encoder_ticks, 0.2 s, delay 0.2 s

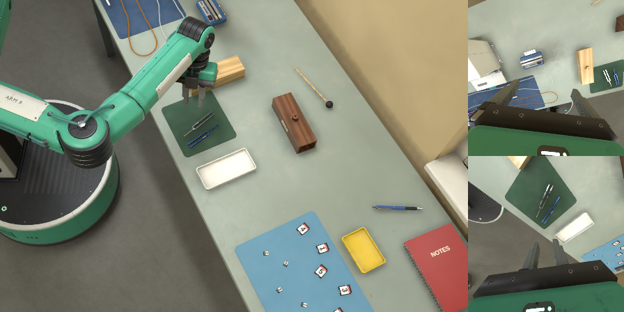R joints 89 26 -92 84 -97 102 -24, 647 -160 182, -5 -27 -96, 99 -14 -1, 29. L joints 94 38 -82 82 -89 101 -136, 677 239 289, 0 0 -100, 0 -100 0, 110. Torso joints 628. Camera 728 -947 1377, 2 46 -89, 100 1 3
3063,2342,999,3002,947,3211,1771,29,3112,2476,1119,2977,1037,3193,505,110,628

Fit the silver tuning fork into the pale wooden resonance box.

3007,2256,951,2849,1008,3204,2074,29,3112,2476,1119,2978,1037,3193,505,110,628
